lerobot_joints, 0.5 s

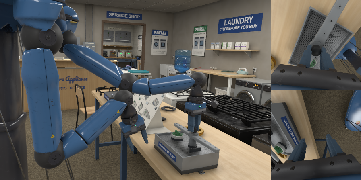R joints -29 -4 128 0 -101 -72, 412 -33 106, 33 19 -93, -92 -15 -36, 60. L joints -20 54 49 0 -103 137, 673 -1 159, -1 0 -100, -89 -46 1, 28. Torso joints 728. Base. Camera 243 -907 510, 16 97 -19, 99 -16 4
{"right_j1.pos": -28.7, "right_j2.pos": -4.3, "right_j3.pos": 127.9, "right_j4.pos": 0.3, "right_j5.pos": -101.3, "right_j6.pos": -72.0, "right_grip.pos": 64, "left_j1.pos": -20.0, "left_j2.pos": 54.0, "left_j3.pos": 48.7, "left_j4.pos": 0.2, "left_j5.pos": -103.0, "left_j6.pos": 137.5, "left_grip.pos": 29, "t1.pos": 728.2, "forward.pos": 0.0, "left.pos": 0.0, "turn_left.pos": 0.0}

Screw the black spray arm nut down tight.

{"right_j1.pos": -28.8, "right_j2.pos": -4.3, "right_j3.pos": 128.0, "right_j4.pos": 0.2, "right_j5.pos": -101.3, "right_j6.pos": -72.0, "right_grip.pos": 64, "left_j1.pos": -19.9, "left_j2.pos": 53.6, "left_j3.pos": 49.5, "left_j4.pos": 0.4, "left_j5.pos": -103.1, "left_j6.pos": 78.5, "left_grip.pos": 19, "t1.pos": 728.3, "forward.pos": 0.1, "left.pos": 0.1, "turn_left.pos": 0.0}
